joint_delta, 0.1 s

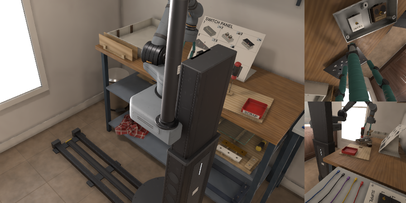R joints 16 62 35 94 -12 68 5, 314 -390 971, 6 13 -99, -97 26 -3, 81. Torso joints 790. Base. Camera -543 791 1745, 54 -59 -60, -72 -70 5

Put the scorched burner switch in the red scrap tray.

R499567463571490435435464 B500500500
